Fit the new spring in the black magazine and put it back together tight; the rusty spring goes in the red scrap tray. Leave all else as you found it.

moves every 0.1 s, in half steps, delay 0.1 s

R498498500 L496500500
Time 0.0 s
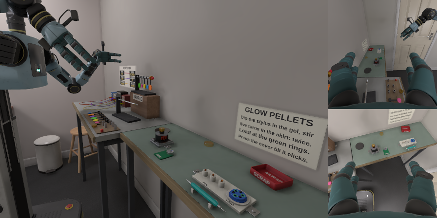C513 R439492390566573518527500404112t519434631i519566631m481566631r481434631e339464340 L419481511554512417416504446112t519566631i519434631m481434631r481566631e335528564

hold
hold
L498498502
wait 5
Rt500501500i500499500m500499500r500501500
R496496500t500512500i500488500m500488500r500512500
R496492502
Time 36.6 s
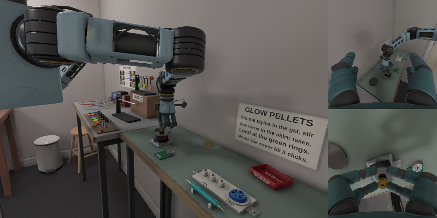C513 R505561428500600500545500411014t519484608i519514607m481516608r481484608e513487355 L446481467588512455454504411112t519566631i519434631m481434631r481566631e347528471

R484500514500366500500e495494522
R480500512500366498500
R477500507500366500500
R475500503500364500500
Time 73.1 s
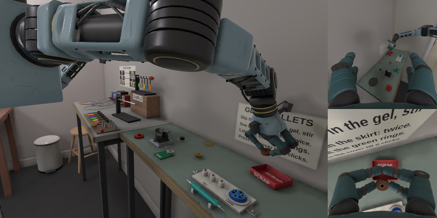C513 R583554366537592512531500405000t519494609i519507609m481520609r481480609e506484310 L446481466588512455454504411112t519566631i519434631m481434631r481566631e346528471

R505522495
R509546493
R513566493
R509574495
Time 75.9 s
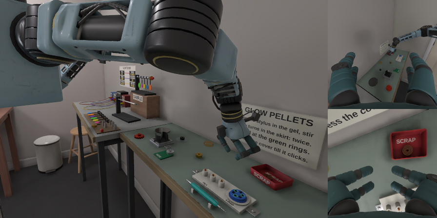C513 R560563377527596508522502403032t519476609i519524609m481525609r481475609e506485311 L446481466588512455454504411112t519566631i519434631m481434631r481566631e346528470

R370504563496514520500
R367502565498514520500e518498538
R367502565496512520500e519498547
R372502561496512520500
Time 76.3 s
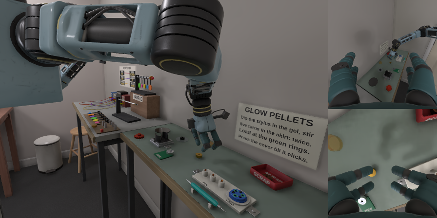C513 R537564389517598505514502401032t519476609i519524609m481525609r481475609e508486315 L446481466588512455454504411112t519566631i519434631m481434631r481566631e346528471

R383502554496512518500
R400504546496510516500
R430508532497508510500
R459514519
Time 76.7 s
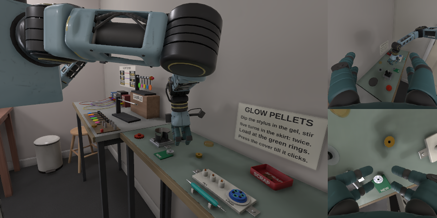C513 R516565400507600501506500400032t519476609i519524609m481525609r481475609e512487326 L446481467588512455454504411112t519566631i519434631m481434631r481566631e346528471

R481512506500502504500
hold
hold
R498500500
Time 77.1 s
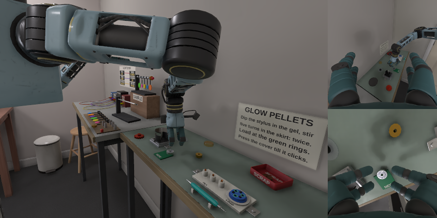C513 R514567400505600500505500400032t519476609i519524609m481525609r481475609e512487328 L446481467588512455454504411112t519566631i519434631m481434631r481566631e346528471

hold
hold
R498508500
R500520500
R500536500
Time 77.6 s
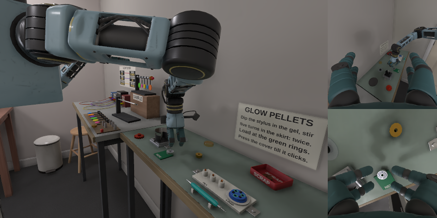C513 R514568401505600500505500400032t519476609i519524609m481525609r481475609e512488328 L446481467588512455454504411112t519566631i519434631m481434631r481566631e346528471

R500544500
R498542500
R498530498
R498516498
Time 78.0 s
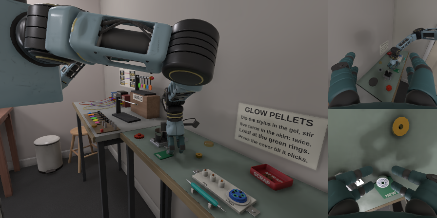C513 R514575401505600500505500400032t519476609i519524609m481525609r481475609e512490330 L446481467588512455454504411112t519566631i519434631m481434631r481566631e346528471

R498506498
hold
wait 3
R500500498
Rm500500501
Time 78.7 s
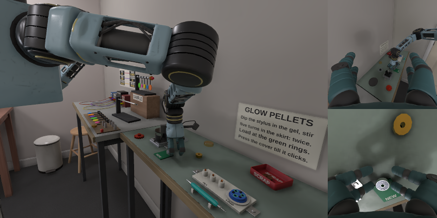C513 R514577401505600500505500400032t519476609i519524609m481524609r481475609e512491330 L446481467588512455454504411112t519566631i519434631m481434631r481566631e346528471

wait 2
R498502498t500505500i500495500m500495501r500505500
Rm500495500
Rt500505500i500495500m500495500r500505500
Rt500505500i500495500m500495501r500505500
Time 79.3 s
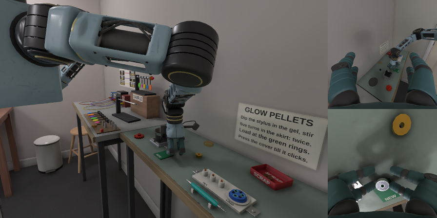C513 R514577400505600500505500400023t519481609i519520609m481520609r481479609e512491330 L446481466588512455454504411112t519566631i519434631m481434631r481566631e346528471

Rt500505500i500495500m500500501r500500499
Rt500505500i500495500
Rt500505500i500495500m500501500r500500499
Rt500505500i500495500
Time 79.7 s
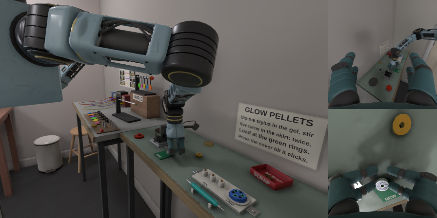C513 R514577401505600500505500400013t519486609i519515609m481520609r481479609e512491330 L446481467588512455454504411112t519566631i519434631m481434631r481566631e346528471

Rt500505500i500495500
Rt500505500i500495500
Rt500505500i500495500
Rt500504500i500495500
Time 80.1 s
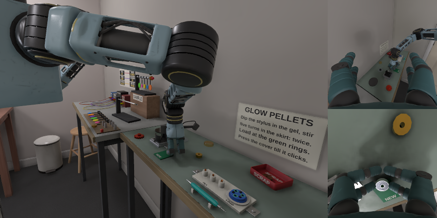C513 R514577401505600500505500400000t519493610i519509609m481520608r481479609e512491330 L446481467588512455454504411112t519566631i519434631m481434631r481566631e346528471

Rt500501499i500499499m500499500
Rt500501498i500499498m500498499r500503498
Rr500503499
Rt500502499i500498499m500497500r500504499
R498498500i500498499m500497500
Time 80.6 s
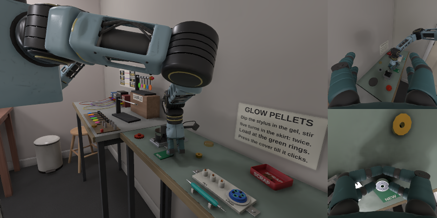C513 R514577401505600500505500400000t519494609i519508608m481520608r481480609e512491330 L446481467588512455454504411112t519566631i519434631m481434631r481566631e346528471

R500494500
R500490500
R498482500
R498466498
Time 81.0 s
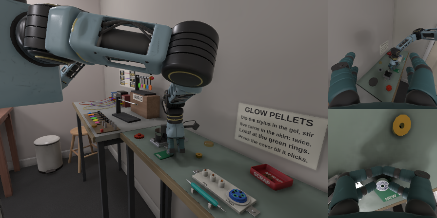C513 R514576401505600500505500400000t519495609i519508609m481519609r481480609e512491330 L446481467588512455454504411112t519566631i519434631m481434631r481566631e346528471

R498448500
R498428504500498500500
R495416509500494500500
R488426535500480500500
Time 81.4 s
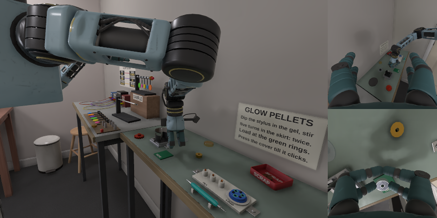C513 R514568401505600501505500400000t519495609i519508609m481519609r481480609e512488328 L446481467588512455454504411112t519566631i519434631m481434631r481566631e346528471

R476448564500464500500e511482560
R467474589498452500500e512488588
R466492597498448500500e506496597
R465500592500450500500e499508593
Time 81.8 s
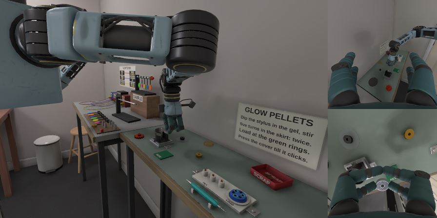C513 R511558411505600501524500403000t519495609i519508609m481519609r481480609e514485336 L446481466588512455454504411112t519566631i519434631m481434631r481566631e347528471

R466504581502456500500e494510582
R475504559502466500500e493508562
R483504538502478500500e495502538
R492502519502488500500e498500518
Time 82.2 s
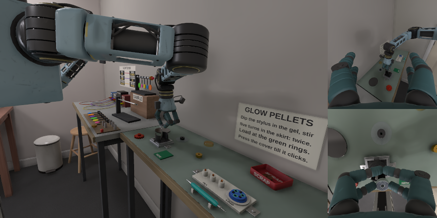C513 R505558426504600502550499414000t519495609i519508609m481519609r481480609e513486351 L446481467588512455454504411112t519566631i519434631m481434631r481566631e346527470

Re499500508
hold
Rt500501499
hold
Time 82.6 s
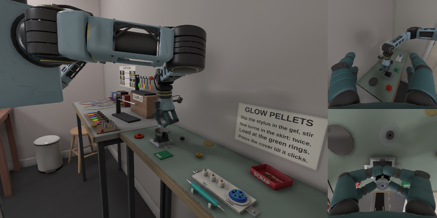C513 R504558429504600503555500416000t519495609i519508609m481519609r481480609e513486353 L446481467588512455454504411112t519566631i519434631m481434631r481566631e346528471

hold
R498504498
R498508498t500500499
R498514498
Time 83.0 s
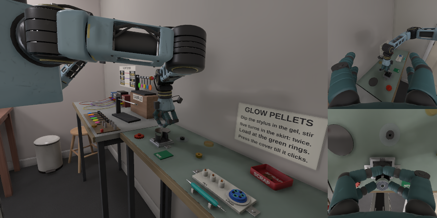C513 R504559429504600503555500416000t519495609i519508609m481519609r481480609e513486353 L446481467588512455454504411112t519566631i519434631m481434631r481566631e346528471

R500516500
R500522500
R498528498
R498534498t500502500i500498499
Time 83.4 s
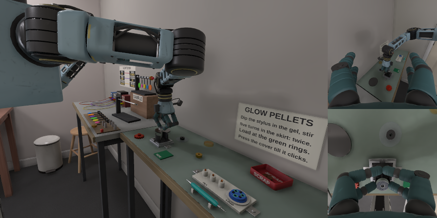C513 R504562429504600503555500416000t519494608i519507608m481519609r481480609e513487354 L446481467588512455454504411112t519566631i519434631m481434631r481566631e346528471

R498538498
R500540498
R498540498
R498532498t500501499i500499499
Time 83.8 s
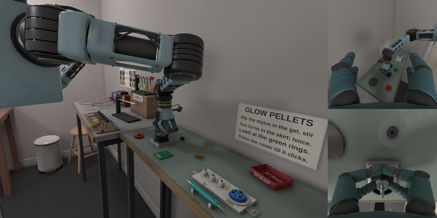C513 R504570429504600503555500416000t519494609i519507609m481519609r481480609e512490355 L446481467588512455454504411112t519566631i519434631m481434631r481566631e346528471

R498522498
R498512498
hold
hold
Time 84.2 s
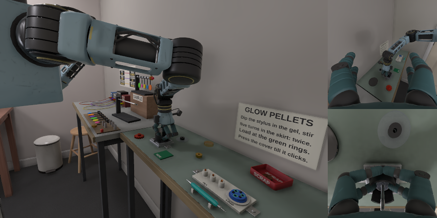C513 R504573429504600503555500416000t519494609i519508609m481519609r481480609e512492356 L446481467588512455454504411112t519566631i519434631m481434631r481566631e346528471

hold
Rt500500499
R500498498t500496500i500502500m500499499r500501499
Rt500489501i500509501m500501500r500499500
Rt500486500i500513500m500502500r500498500
R498498498t500488500i500512500m500502500
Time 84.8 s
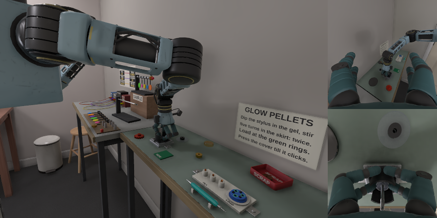C513 R504573429504600503555500416009t519487609i519512609m481520609r481480609e512492356 L446481467588512455454504411112t519566631i519434631m481434631r481566631e346528471

R498496498
R498488498
R498476500
R498458500
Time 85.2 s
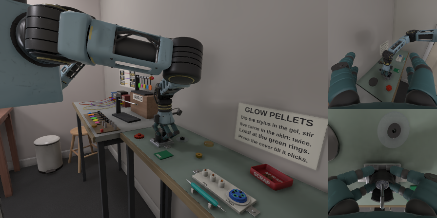C513 R504572429504600503555500416027t519478609i519521609m481522609r481478609e512492355 L446481467588512455454504411112t519566631i519434631m481434631r481566631e346528471

R496440500
R485424506502500496500
R468418516505500491500
R438444533510500483500
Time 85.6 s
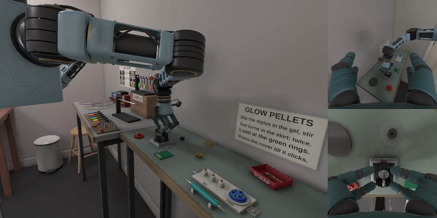C513 R503561430506600504555500416028t519478609i519522609m481522609r481478609e513488354 L446481467588512455454504411112t519566631i519434631m481434631r481566631e346528471

R412478546515500478500
R397502554517500474500
R397510554519500474500
R414522544517500478500
